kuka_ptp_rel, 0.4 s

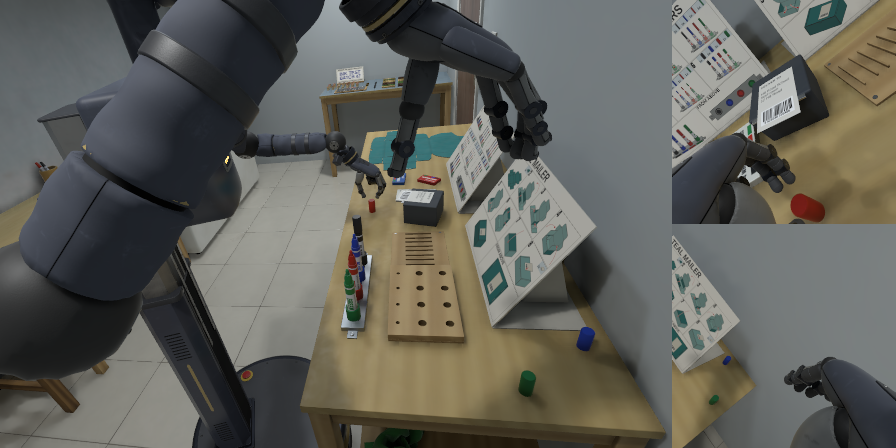R joints 99 90 -57 109 -88 95 -161, 410 -460 519, 0 0 -100, 100 0 0, 96, tips 15 -12 123, 21 106 124, 4 106 125, -13 107 122, -28 104 102. L joints 9 51 -20 97 52 -51 -2, 514 345 70, 0 0 -100, -94 34 0, 33, tips 15 -23 124, 24 -71 125, 6 -71 125, -10 -40 66, -21 -39 59. Torso joints 780. Base. Camera 250 -768 657, 10 85 -52, 97 -19 -13

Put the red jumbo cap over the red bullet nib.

L: PTP_REL {A1 -0.32, A2 -2.18, A3 -1.38, A4 -3.92, A5 -0.78, A6 3.22, A7 -2.24}
L: GRIP(21.3)
L: SET_thumb({thumb_x -0.1, thumb_y -5.7, thumb_z -1.0})
L: SET_index({index_x -1.0, index_y 2.6, index_z -1.0})
L: SET_middle({middle_x 0.0, middle_y 2.6, middle_z -1.0})
L: SET_ring({ring_x 0.0, ring_y 0.0, ring_z -1.2})
